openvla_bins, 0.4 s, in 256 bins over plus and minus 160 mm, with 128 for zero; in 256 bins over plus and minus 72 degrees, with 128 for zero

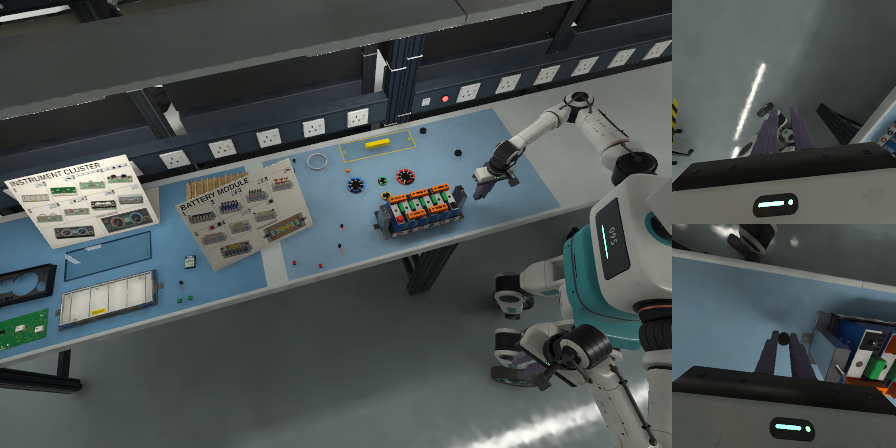R 570 -113 1400, 1 49 87, -96 24 -12, 20. L 461 346 868, 3 48 88, -76 -56 33, 22. Base. Camera 2004, -3 -48 -87

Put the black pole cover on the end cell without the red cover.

98 112 70 128 128 128 19 128 128 128 128 128 128 45 128 128 128
